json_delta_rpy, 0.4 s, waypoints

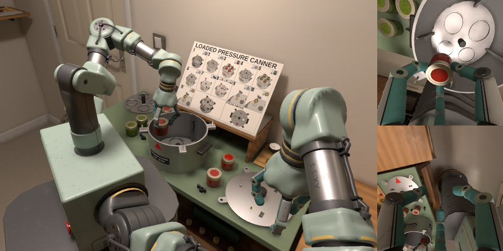R 294 -354 327, 0 0 -100, -93 36 0, 59, tips 0 -38 146, 32 19 146, -32 19 146. L 350 245 179, -13 6 -99, 90 -42 -15, 51, tips 0 32 146, 29 -17 146, -30 -17 146. Base. Camera -57 -527 771, 47 67 -57, 83 -55 4

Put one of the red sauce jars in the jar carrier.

{"right": {"position": {"x": -0.2, "y": 0.9, "z": 0.3}, "grip": 0.42, "thumb": {"thumb_x": 0.0, "thumb_y": -0.1, "thumb_z": 0.1}, "index": {"index_x": 0.3, "index_y": 0.3, "index_z": 0.1}, "middle": {"middle_x": -0.3, "middle_y": 0.3, "middle_z": 0.1}}, "left": {"position": {"x": 0.3, "y": -2.3, "z": -66.7}, "rotation": {"roll": -0.4, "pitch": -0.3, "yaw": 0.2}, "grip": 0.25, "thumb": {"thumb_x": 0.0, "thumb_y": -31.8, "thumb_z": -14.8}, "index": {"index_x": -37.8, "index_y": 22.8, "index_z": -23.7}, "middle": {"middle_x": 37.0, "middle_y": 23.0, "middle_z": -23.0}}}
